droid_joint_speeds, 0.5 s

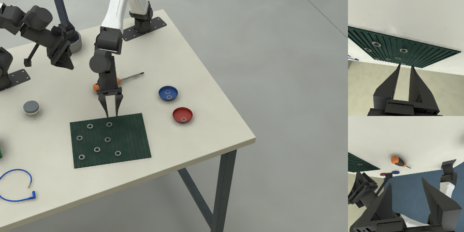R joints 50 -42 145 26 78 -16, 207 -85 121, 33 72 -61, -93 35 -8, 75. L joints 46 32 87 19 106 18, 453 -59 51, 64 -27 -72, 38 93 -1, 26. Camera 1582 -594 1398, -55 39 -74, 55 83 2

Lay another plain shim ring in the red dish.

[0.00, 0.00, 0.00, 0.00, 0.00, 0.00, 0.00, 0.04, 0.07, 0.05, -0.12, 0.03, 0.03, 0.65]
